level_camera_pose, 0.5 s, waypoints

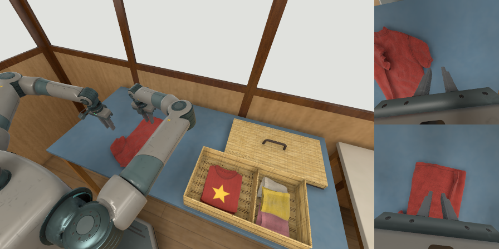R -233 766 764, 7 98 18, 93 0 -38, 28. L -466 765 707, 6 99 13, -93 0 38, 32. Base. Camera 1658, 1 72 69, 100 -1 0
R442691441507598518593500462028 L383691427506599513407500538032 B500500500

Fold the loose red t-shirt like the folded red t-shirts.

R435703465508598521593500462028 L385703413506599513407500538032
